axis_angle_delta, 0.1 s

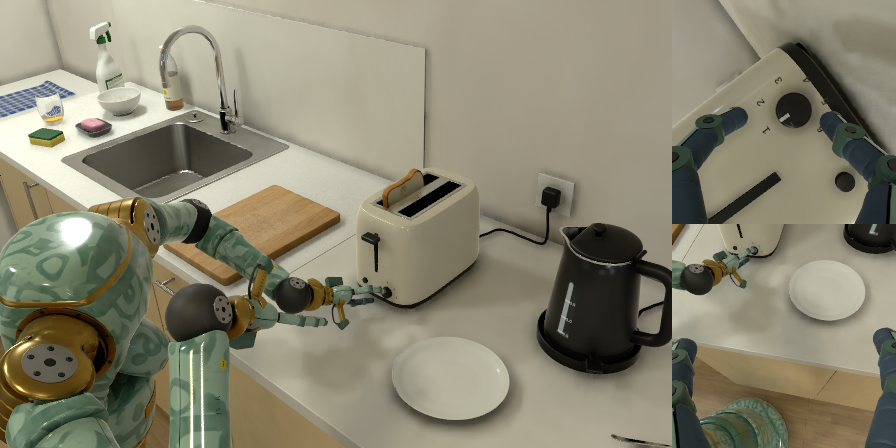R 299 -45 326, 44 71 -55, 85 -52 0, 83, tips 0 -50 96, 0 49 97. L 424 341 48, 89 34 -32, -45 45 -78, 35, tips 0 23 96, 0 -23 97. Camera 382 -709 849, -2 86 -52, 100 -1 -5

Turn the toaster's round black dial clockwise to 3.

right position: 0.0 0.0 0.0; rotation: 0.37 -0.93 0.01 0.1
left position: 1.3 1.3 -0.7; gripper: 3.5; thumb: 0.0 0.0 0.0; index: 0.0 0.0 0.0
